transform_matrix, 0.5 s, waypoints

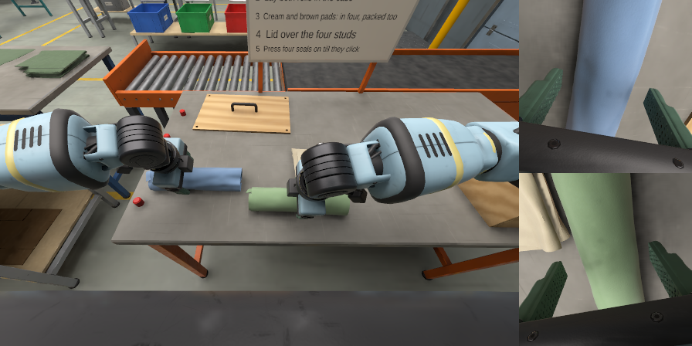R 437 -106 60, 33 -2 -94, -94 2 -33, 86. L 507 205 58, 35 0 -94, 94 -1 35, 86. Base. Head 0 53. Camera 196 0 480, 60 0 -80, 0 -100 0
right matrix: -0.028 -0.942 0.334 0.437 -1.000 0.025 -0.016 -0.106 0.007 -0.334 -0.943 0.060; gripper: 0.086
left matrix: 0.006 0.937 0.350 0.507 1.000 -0.006 -0.001 0.205 0.001 0.350 -0.937 0.058; gripper: 0.086
base: 0.000 0.000 0.000
head: 0.001 0.925

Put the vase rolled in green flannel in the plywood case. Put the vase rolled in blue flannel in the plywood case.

right matrix: -0.021 -0.942 0.335 0.445 -1.000 0.018 -0.013 -0.106 0.006 -0.336 -0.942 0.035; gripper: 0.085
left matrix: 0.015 0.939 0.343 0.516 1.000 -0.014 -0.005 0.206 0.000 0.343 -0.939 0.035
